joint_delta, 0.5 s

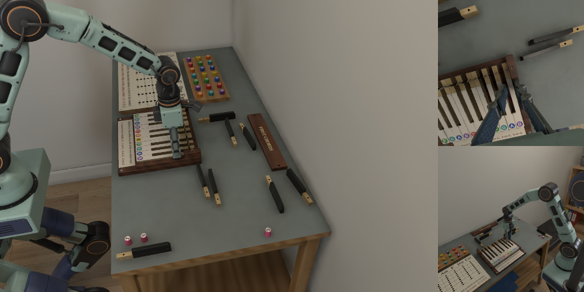R joints -12 26 0 105 0 48 12, 499 100 61, 1 0 -100, 0 -100 0, 23. Torso joints 222. Base. Camera 458 -790 839, 15 74 -66, 98 -21 -1

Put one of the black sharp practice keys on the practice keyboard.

R488510482421526571591500 B500500500
